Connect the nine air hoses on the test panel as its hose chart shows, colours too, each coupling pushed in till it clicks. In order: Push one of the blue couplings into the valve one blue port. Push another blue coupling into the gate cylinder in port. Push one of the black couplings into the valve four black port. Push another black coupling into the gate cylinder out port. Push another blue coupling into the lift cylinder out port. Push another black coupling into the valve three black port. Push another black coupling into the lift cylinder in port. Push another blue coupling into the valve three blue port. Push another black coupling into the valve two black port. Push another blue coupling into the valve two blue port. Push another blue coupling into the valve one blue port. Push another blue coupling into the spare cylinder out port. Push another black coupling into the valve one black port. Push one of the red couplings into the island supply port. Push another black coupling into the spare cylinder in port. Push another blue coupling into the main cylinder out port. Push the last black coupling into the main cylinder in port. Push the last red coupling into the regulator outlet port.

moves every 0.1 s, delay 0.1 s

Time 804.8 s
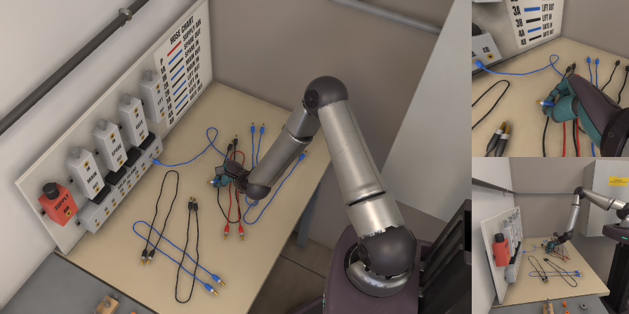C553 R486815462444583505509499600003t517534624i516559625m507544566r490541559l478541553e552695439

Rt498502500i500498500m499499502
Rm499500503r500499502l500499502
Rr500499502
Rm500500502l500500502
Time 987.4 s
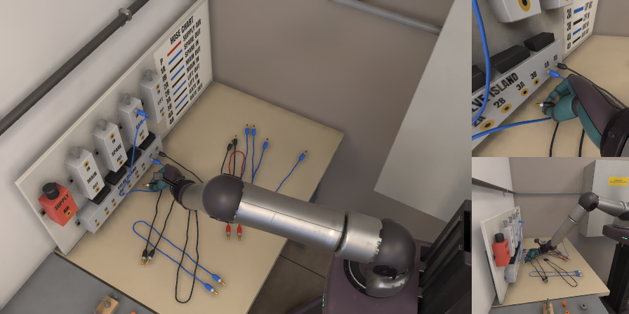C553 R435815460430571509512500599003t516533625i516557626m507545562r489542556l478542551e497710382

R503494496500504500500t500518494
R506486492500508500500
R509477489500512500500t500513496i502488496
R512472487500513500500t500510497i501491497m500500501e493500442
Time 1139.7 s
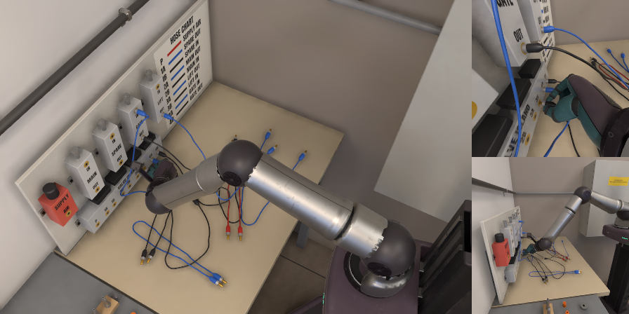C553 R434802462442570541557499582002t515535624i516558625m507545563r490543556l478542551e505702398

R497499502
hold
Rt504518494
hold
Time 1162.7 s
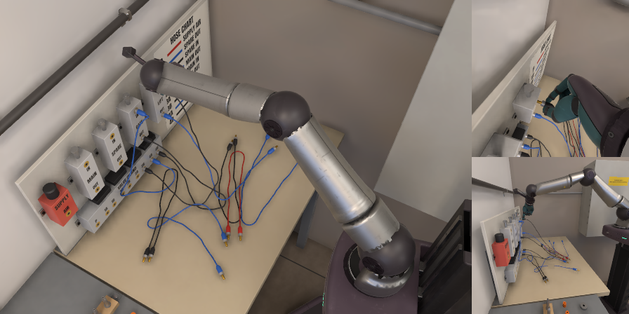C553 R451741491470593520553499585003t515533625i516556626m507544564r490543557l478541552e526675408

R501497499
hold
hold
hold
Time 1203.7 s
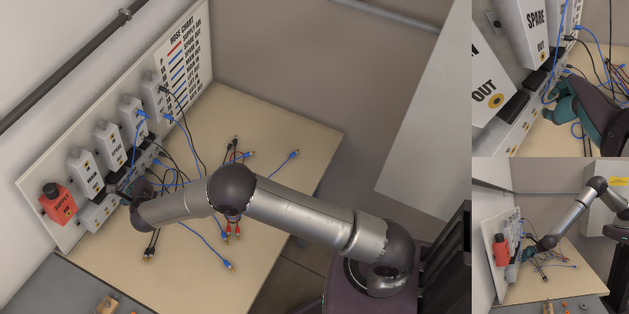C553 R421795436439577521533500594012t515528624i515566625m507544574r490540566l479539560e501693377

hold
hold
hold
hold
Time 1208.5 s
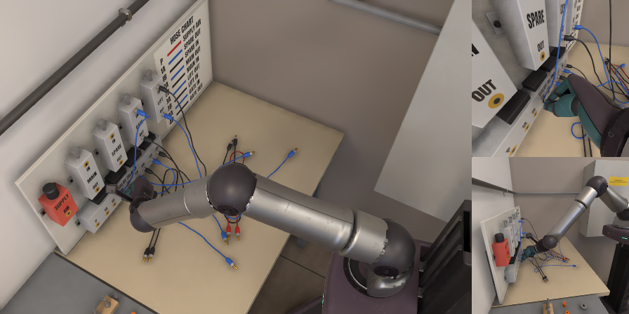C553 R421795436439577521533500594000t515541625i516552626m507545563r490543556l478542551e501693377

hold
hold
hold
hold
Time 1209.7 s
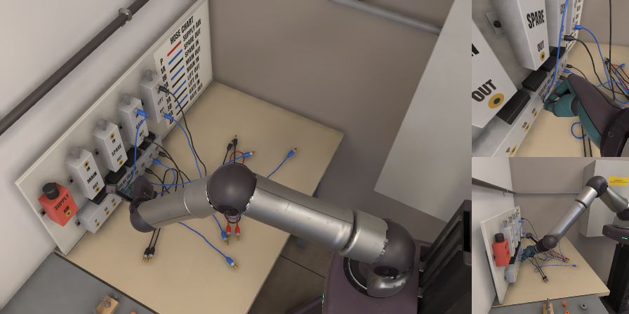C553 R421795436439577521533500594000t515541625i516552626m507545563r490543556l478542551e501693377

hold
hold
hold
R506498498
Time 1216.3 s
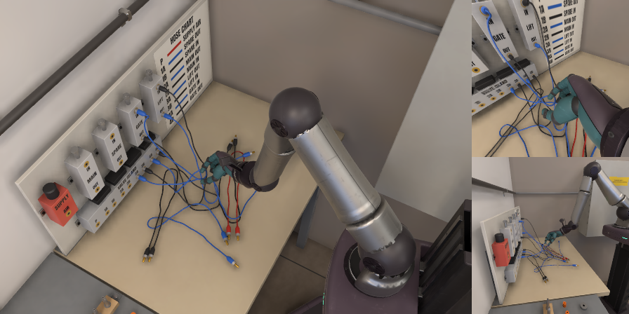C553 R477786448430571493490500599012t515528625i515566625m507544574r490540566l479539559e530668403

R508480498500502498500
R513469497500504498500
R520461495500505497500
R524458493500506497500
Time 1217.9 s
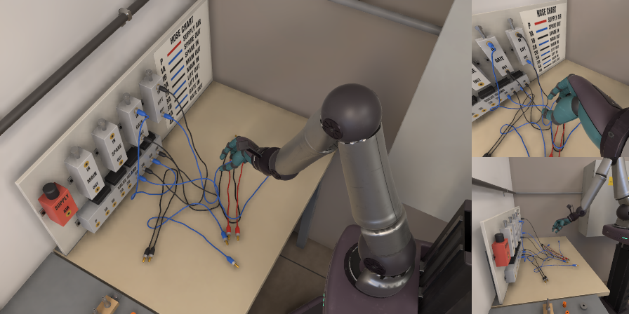C553 R492764444433574499498500600012t515528625i515566625m507544574r490540566l479539560e550648386

hold
hold
hold
hold
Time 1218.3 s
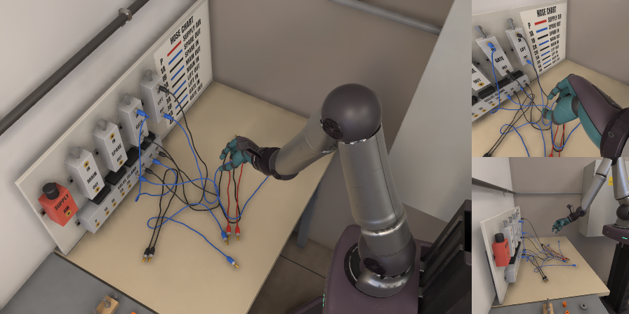C553 R492764444433574499498500600012t515528625i515566625m507544574r490540566l479539560e550648386

hold
R495493500500503502500
R488486501500506505500
R477477503501511508500
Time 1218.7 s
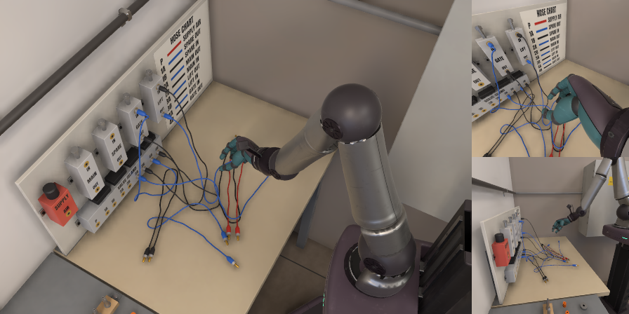C553 R492763444433574499499500600012t515528625i515566625m507544574r490540566l479539560e550648385

R468471506501515511500
R459469508502517513500e479503471
R453470510502519514500
R449475511503519514500
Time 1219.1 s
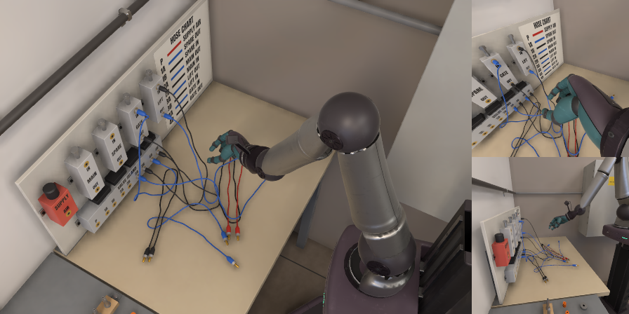C553 R483756446427567509512500599012t515528625i515566625m507544574r490540566l479539560e547648379

R446478512504519514500
R445483513504519513500
R444487515504518513500
R447493515504516511500
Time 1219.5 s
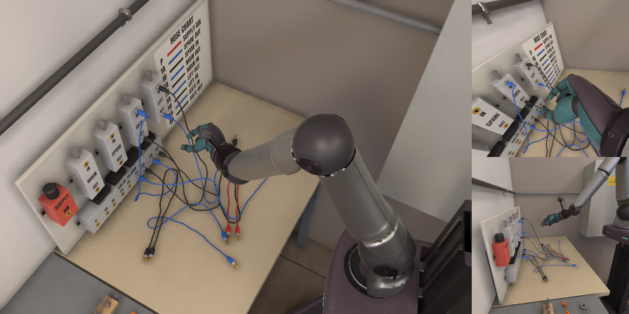C553 R467748450421556526531500595012t515528625i515566625m507544574r490540566l479539560e536652371

R452497515504514509500
R462501514503510506500
R472503511502507504500
R483503507
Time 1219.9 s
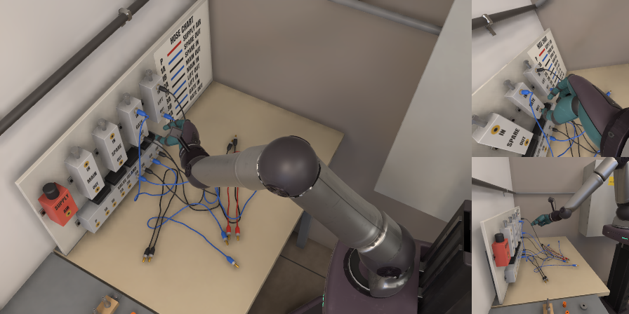C553 R451746455421546541546500589012t515528625i515566625m507544574r490540566l479539560e523661367

R492502504501502502500
hold
hold
hold
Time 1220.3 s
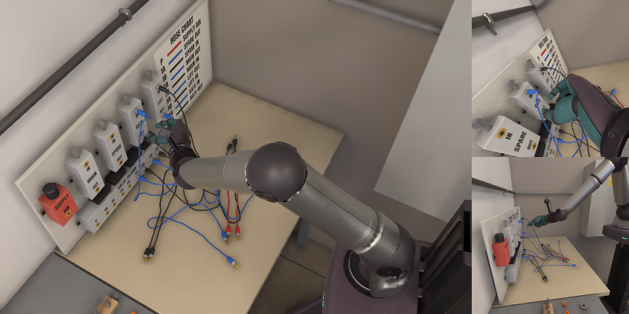C553 R446747457422544544549500587012t515528625i515566625m507544574r490540566l479539560e519665367

R501499500
R500499501
R495502504
R489505508
R483509512
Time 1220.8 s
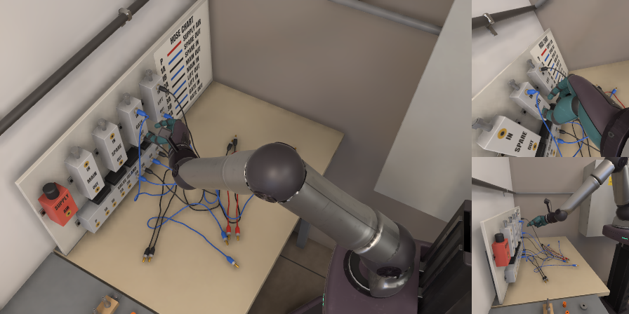C553 R446747458421544544549500587012t515528625i515566625m507544574r490540566l479539560e519665367

R478510515
R478510515
R480509514
R485507511
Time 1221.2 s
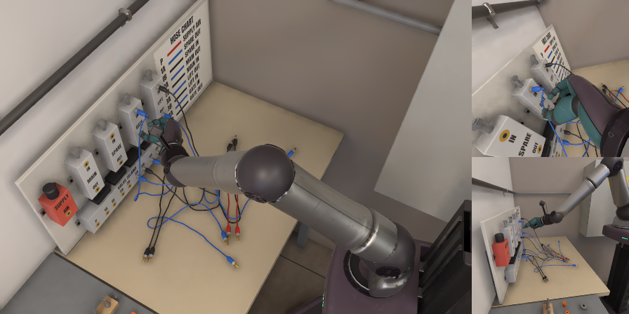C553 R439750461422544544549500587012t515528625i515566625m507544574r490540566l479539560e514670370

R490504508
hold
R498500502
hold
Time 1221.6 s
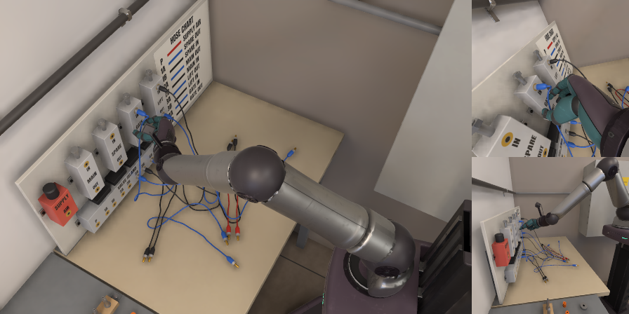C553 R435752464422544544549500587012t515528625i515566625m507544574r490540566l479539560e512674372

hold
R501500500
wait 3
Rt500505500i500495500
hold
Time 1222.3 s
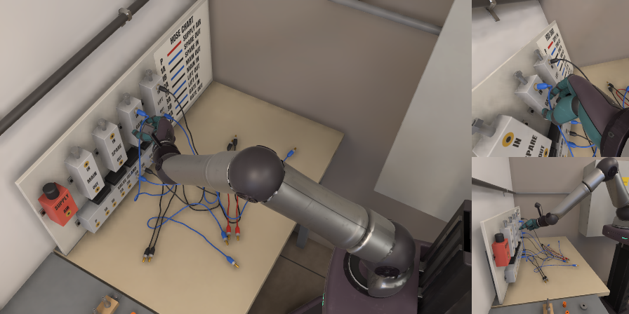C553 R435752464421544544549500587012t515528625i515566625m507544574r490540566l479539560e511674372

Rt500505500
Rt500505500i501495500
Rt500505500i501495500
Rt500505500i501495500
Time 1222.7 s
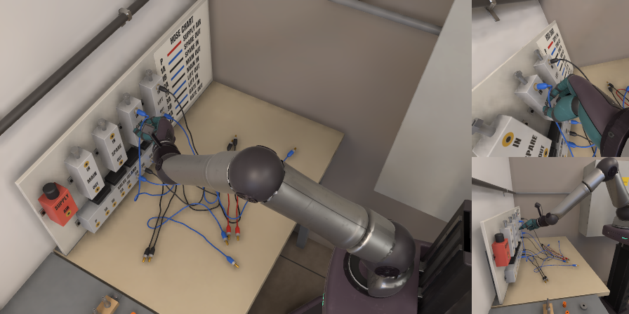C553 R435752464421544544549500587002t515534625i516559626m507544574r490540566l479539560e511674372

Rt499505500i500495500
Rt499505500i500495500
Rt500505500i501495500
Rt501506500i501495499
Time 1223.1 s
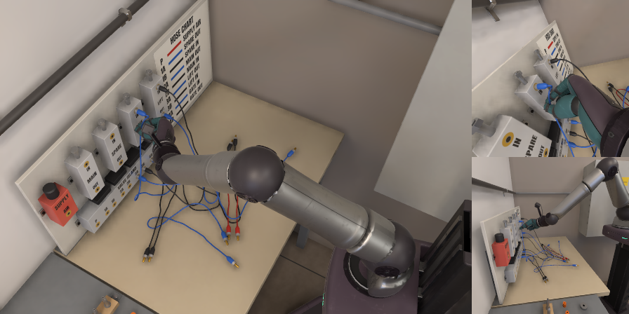C553 R435752464421544544549500587000t514540625i516554626m507544574r490540566l479539560e511674372

Rt501506499i501494498
Ri500497499
Rt501506497i501493498r500500499l500500499
Rt501510496i502488496m500500497r500500497l500500497
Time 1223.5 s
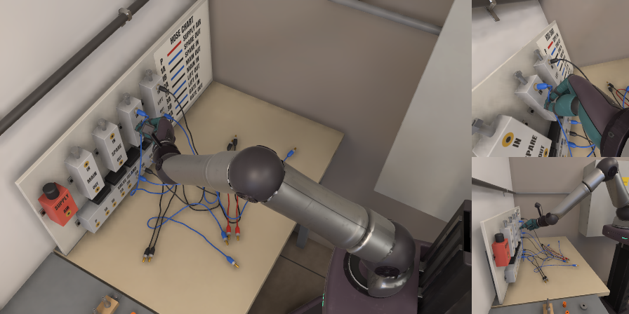C553 R435752464421544544549500587000t515542625i516553626m507544574r490540566l479539559e511674372

Rt501513495i502486495
Rm500500497r500500497l501500497
R503499499m500500497r500500497
R507498498500501500500m500500497r500500497l501501498
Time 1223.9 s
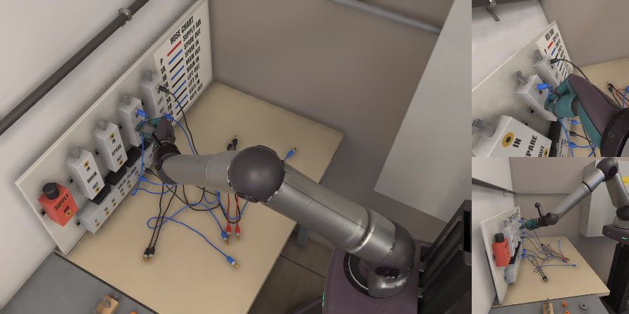C553 R435752464421544544549500587000t515542625i517551626m507544571r490540563l479540556e511674372

R513496497500503500500m500500497r500500497l500500498
R519493497500505500500m500500497r500500497l500500498
R523491498500507500500m500500497l500500498
R526490500500509499500m500500497r500501498l500501498
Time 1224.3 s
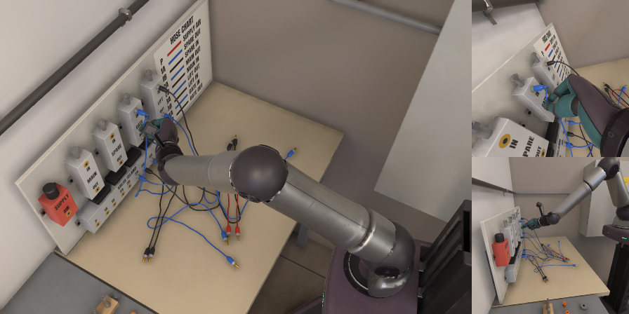C553 R438751464423544546551500586000t515542625i517551626m507544567r490539559l479540553e513672372

R526489503499511499500m500500497r500501498
R525488506499513499500m500501498l500501499
R523489510499514499500r500501499l500501499
R520489515499516499500m500501499
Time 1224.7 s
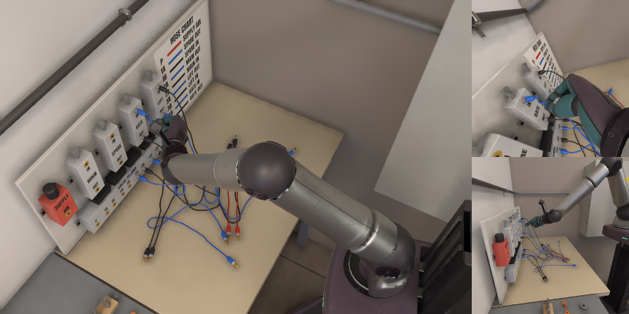C553 R446748465429545554561500579000t514542625i517551626m507545563r490540557l478541552e515669371

R514491518499516499500r500501499
R508494520499515499500r499501499
R503498518499513499500r499501499
R500499515499510499500r500502499
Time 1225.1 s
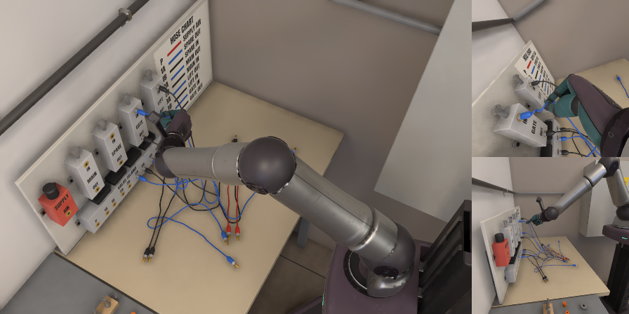C553 R450746470439546565573500569000t514542625i517551626m507545563r490541556l478542551e516669374

R499500511499507500500
hold
hold
hold
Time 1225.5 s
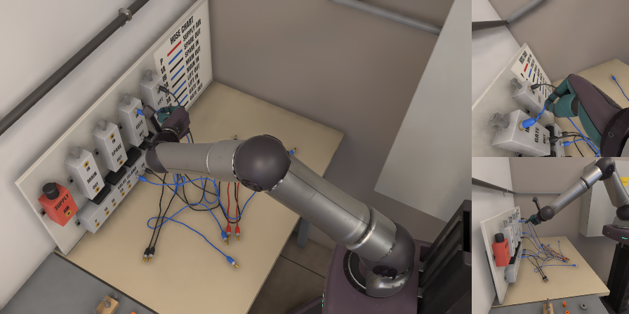C553 R449746474444547569578500563000t514542625i517551626m507545563r490543556l478542551e514672377

hold
R501500500r499500500
R501500499t502506497i501494497m500499503r499499502l500499501
Rt501495499i499506500m500498507r500498506l500499503
R501499499t501487500i498515501m500499507r500499506l501497506
R504497497499499499500t501486500i498516500m500499508r500499504l501498507
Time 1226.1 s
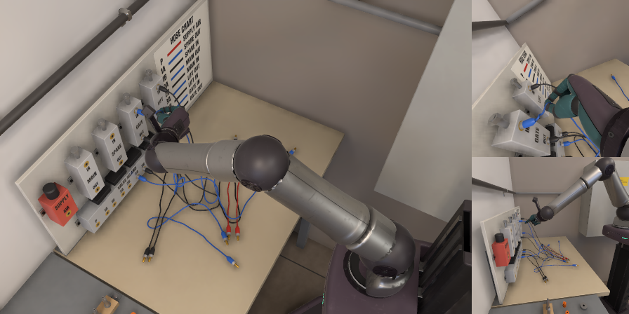C553 R449746474445547569578500563000t514541624i517551625m507544566r490542558l478541552e514672377

R508494493498498498500t501487500i499510500m500499504r500500502
R517489481495495496500t502491500i500503500m499500503r500500502
R526484468493493494500t502493500m499501502r500500502
R534483457491492492500r500500502e540459480
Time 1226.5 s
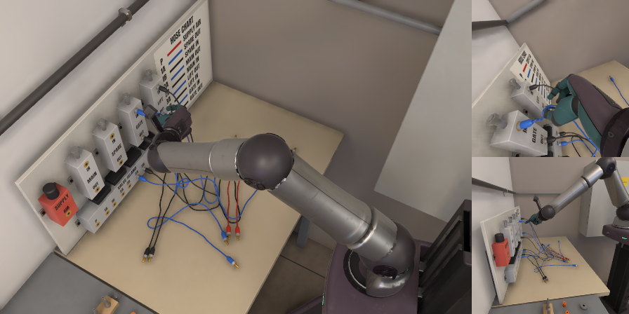C553 R451745472444549567577500564013t514527624i515566626m507543573r490541563l479539559e516669376

R538485452491492492500t501500500m500500501r500500502
R537490453493493493500t501503500
R533494456495495495500t500505501r500499501
R526498465
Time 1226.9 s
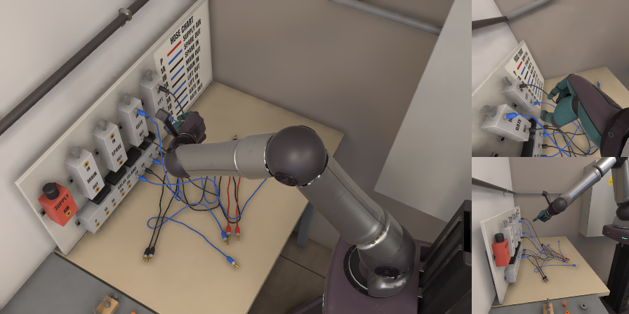C553 R462740458443559558571500570017t516523624i515566626m506543574r490541565l479539559e529657370

R520499473t499503500
R513500483
hold
hold
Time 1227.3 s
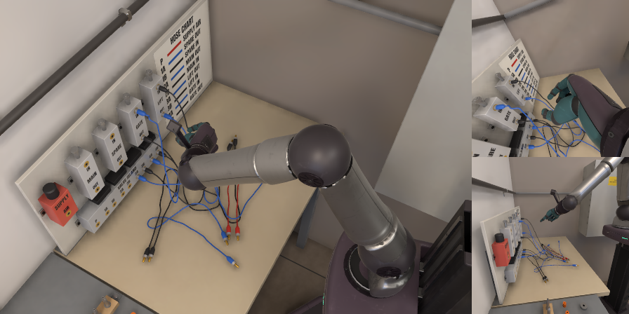C553 R469740448444562555569499572013t515527624i515566626m506543574r490540566l479539559e536652366

hold
hold
hold
hold
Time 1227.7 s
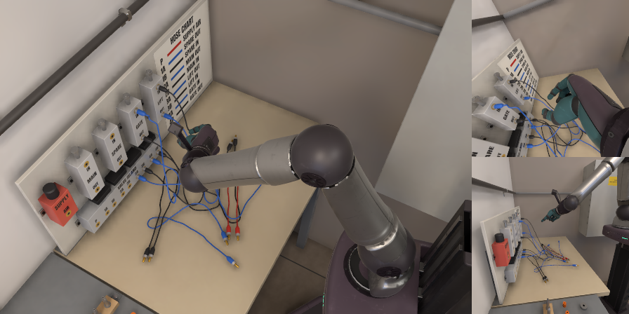C553 R469740448444562555570499572012t515527624i515566626m506543574r490540566l479539559e536652366

R501488499500499500500
R500480496499496500500
R498484487499490500500
R496498478499483500500
R493517471499477499500
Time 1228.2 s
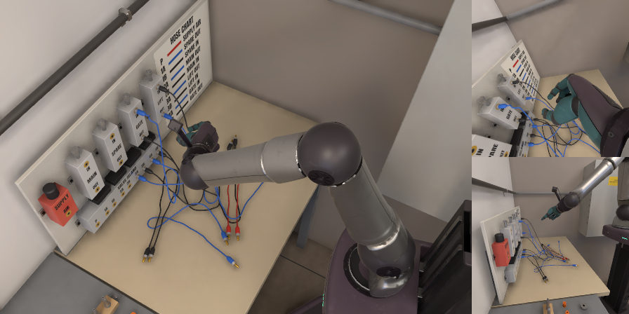C553 R469736446442562553567500574012t515527624i515566626m506543574r490540566l479539559e540649366

R491532468499475499500
R491541467499474498500
R491545467499474498500
R491545466499473498500
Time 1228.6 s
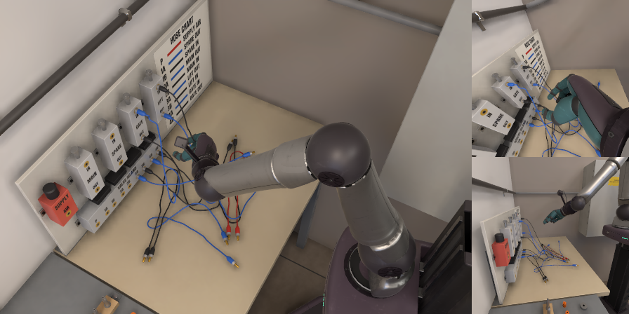C553 R466743437432563537547499588012t515527624i515566626m506543574r490540566l479539559e542649364

R491545466499473499500
R490545466499473498500
R489544466499473498500
R488543466499473498500
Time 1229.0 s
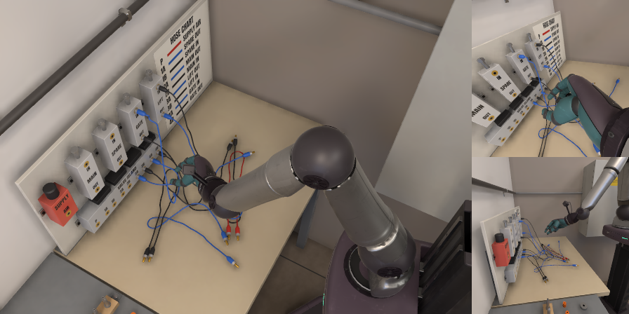C553 R462757426425564517521499598012t515527624i515566626m506543574r490540566l479539559e536652366

R488543466499473499500
R487543467499473499500
R486543468499473499500
R485543470499473499500
